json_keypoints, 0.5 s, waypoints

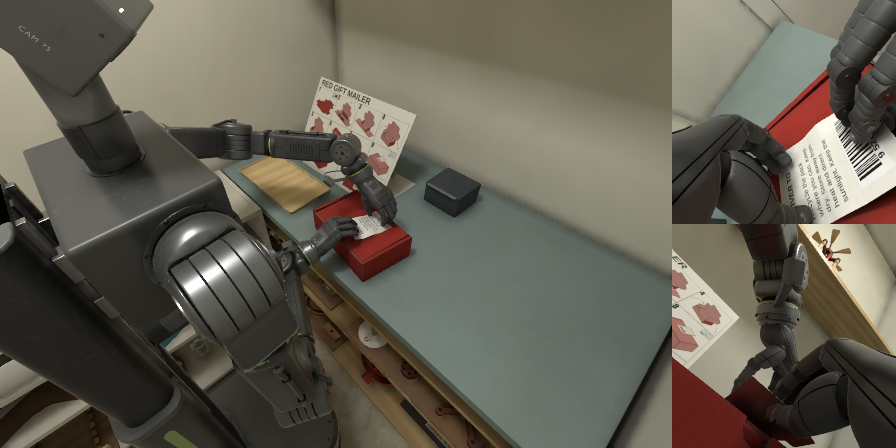R 440 -7 876, 90 -16 -41, 40 -7 91, 0, tips 13 35 104, 17 46 105, 3 46 104, -11 42 102, -23 45 91. L 520 -25 868, 14 -1 -99, 0 100 -1, 38, tips 12 -14 104, 17 -64 105, 3 -65 105, -11 -65 102, -23 -67 92. Base. Camera 25 -458 1488, 45 56 -70, 74 -67 -6
{"right": {"points": [331.8, 11.9, 924.8, 435.8, -6.8, 866.9, 443.8, -8.2, 885.2], "thumb": [13.3, 35.0, 104.0], "index": [17.5, 46.5, 104.7], "middle": [3.5, 45.8, 104.4], "ring": [-10.6, 42.1, 102.2], "little": [-22.6, 44.5, 91.4]}, "left": {"points": [502.9, -23.8, 986.7, 519.7, 4.5, 867.6, 519.9, -53.8, 868.1], "thumb": [12.4, -13.7, 104.3], "index": [16.8, -64.1, 105.0], "middle": [3.0, -65.2, 105.0], "ring": [-10.5, -65.0, 102.3], "little": [-22.7, -66.7, 92.0]}, "base": [0.0, 0.0, 0.000]}

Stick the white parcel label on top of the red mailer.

{"right": {"points": [331.9, 12.6, 924.7, 434.1, -5.8, 862.8, 445.5, -7.8, 888.9], "thumb": [13.5, 28.5, 103.0], "index": [17.5, 49.8, 104.8], "middle": [3.4, 50.7, 104.0], "ring": [-10.6, 48.0, 102.2], "little": [-22.5, 49.5, 91.4]}, "left": {"points": [503.9, -23.7, 981.2, 520.3, 5.0, 862.3, 520.6, -52.7, 862.4], "thumb": [12.9, -13.8, 104.4], "index": [17.3, -64.3, 105.4], "middle": [2.9, -64.8, 105.5], "ring": [-10.5, -64.8, 102.3], "little": [-23.1, -66.8, 91.7]}, "base": [-0.4, -0.1, 0.000]}
